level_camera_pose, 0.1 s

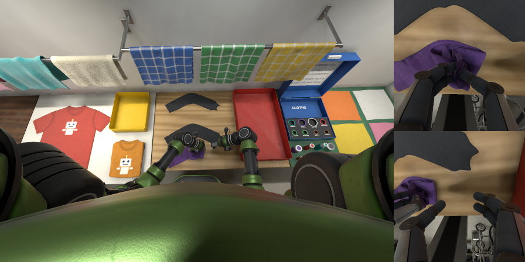R 140 913 247, -14 99 0, 99 14 0, 52, tips 0 -35 146, 12 34 146, -12 34 146. L 1 961 243, 0 100 -1, 100 0 -4, 0, tips 0 7 142, 12 -10 145, -12 -9 144. Base. Head 0 69. Camera 1016, 0 93 36, 100 0 0
R535728312486599500599514500052t500500500i500500500m500500500 L500740311500600499600500496000t500500500i500500500m500500500 B500500500 E500500

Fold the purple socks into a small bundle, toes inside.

L501740311t500492496i500509497m500508497 E501499
